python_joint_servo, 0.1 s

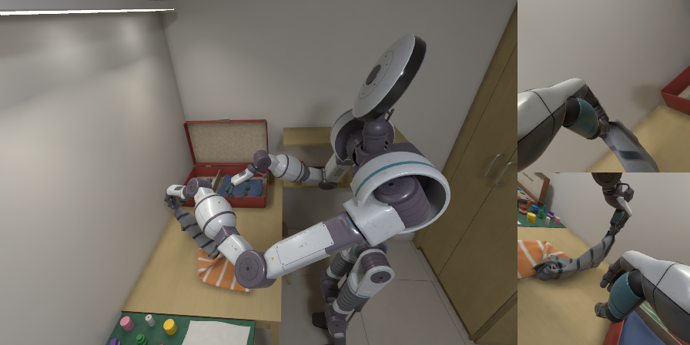R joints 8 31 1 125 35 -74 2, 567 -283 198, 16 5 -99, 94 29 17, 36, tips 22 31 153, 29 87 154, 6 88 155. L joints 63 11 -60 79 12 -57 47, 860 -140 260, 36 -10 -93, -89 25 -37, 0, tips 21 -49 154, 26 -68 155, 5 -62 155. Torso joints 569. Base. Camera 326 744 1056, 9 -82 -56, -100 -8 -6
right.servo_j([0.146, 0.543, 0.011, 2.178, 0.618, -1.299, 0.034])
right.gripper.move(0.036)
right.move_thumb(0.022, 0.031, 0.153)
right.move_index(0.029, 0.087, 0.154)
right.move_middle(0.006, 0.088, 0.155)
left.servo_j([1.094, 0.188, -1.043, 1.374, 0.218, -1.003, 0.816])
left.gripper.move(0.000)
left.move_thumb(0.021, -0.049, 0.154)
left.move_index(0.026, -0.068, 0.155)
left.move_middle(0.005, -0.062, 0.155)
torso.move(0.569)
base.move(0.000, 0.000, 0.000)

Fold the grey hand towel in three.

right.servo_j([0.185, 0.534, -0.006, 2.139, 0.596, -1.289, 0.035])
right.gripper.move(0.037)
right.move_thumb(0.022, 0.029, 0.153)
right.move_index(0.030, 0.087, 0.154)
right.move_middle(0.006, 0.087, 0.154)
left.servo_j([1.077, 0.189, -1.044, 1.339, 0.224, -0.970, 0.804])
left.move_thumb(0.025, -0.077, 0.142)
left.move_index(0.029, -0.047, 0.146)
left.move_middle(0.006, -0.053, 0.150)
